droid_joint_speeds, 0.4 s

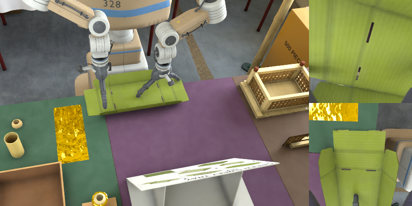R joints 121 14 -122 104 -60 17 -1, 402 -159 68, 6 0 -100, -100 1 -6, 126, tips 0 -102 126, 0 103 129. L joints 102 3 -111 90 -70 9 -77, 386 91 -5, 0 1 -100, 30 -96 -1, 126, tips 0 102 126, 0 -103 128. Torso joints 387. Base. Camera 1236 -272 1123, -55 23 -80, 25 96 11

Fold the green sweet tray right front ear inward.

[-0.21, -0.06, -0.09, -0.27, 0.06, -0.02, -0.16, 0.00, 0.000, 0.000, 0.000, 0.000, 0.000, 0.000, 0.00, 0.00, 0.00, -0.01, 0.00, 0.00, 0.00, 0.00, 0.000, 0.000, 0.000, 0.000, 0.000, 0.000, 0.000, 0.000, 0.000, 0.000]
